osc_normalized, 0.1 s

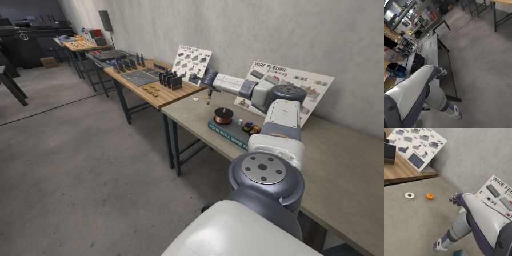R 456 -787 106, 15 -23 -96, 13 -96 25, 96, tips 15 -18 120, 21 111 121, 4 112 122, -13 112 118, -28 110 98. L 515 367 574, 0 0 -100, -100 0 0, 96, tips 15 12 123, 21 -106 124, 4 -106 125, -13 -107 122, -28 -104 102. Base. Head -55 40. Camera 99 -69 504, 45 -63 -64, -81 -58 0

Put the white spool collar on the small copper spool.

[0.090, -0.087, -0.056, -0.029, 0.039, 0.036, -1.00, 0.000, 0.000, 0.000, 0.000, 0.000, 0.000, 0.000, 0.000, 0.000, 0.000, 0.000, 0.000, 0.000, 0.000, 0.000, 0.000, 0.000, 0.000, 0.000, 0.000, 0.000, -1.00, 0.000, 0.000, 0.000, 0.000, 0.000, 0.000, 0.000, 0.000, 0.000, 0.000, 0.000, 0.000, 0.000, 0.000, 0.000, 0.000, 0.000, 0.000, 0.000, 0.000]
